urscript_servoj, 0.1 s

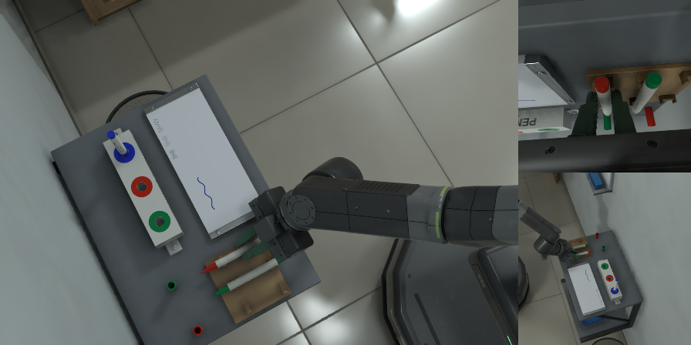R joints 35 37 85 53 35 -80, 577 -284 24, 68 8 -73, -12 99 0, 16. Torso joints 293. Base. Camera 614 -147 1181, -9 -21 -97, -93 37 0
servoj([0.6071, 0.6502, 1.4815, 0.9207, 0.6072, -1.3966])
rq_move(218)
set_torso([0.293])
set_base([0.000, 0.000, 0.0000])

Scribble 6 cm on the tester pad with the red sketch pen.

rq_move(254)
